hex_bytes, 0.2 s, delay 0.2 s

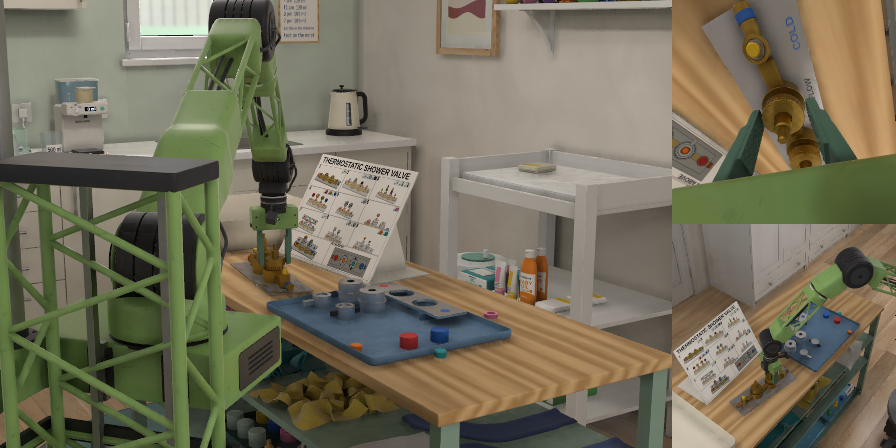R -151 577 2347, 0 100 0, -97 0 -25, 54. Base. Camera 628, 0 20 98, 100 0 0

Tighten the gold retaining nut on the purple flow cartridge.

8008008008007FE41E7A6800800800
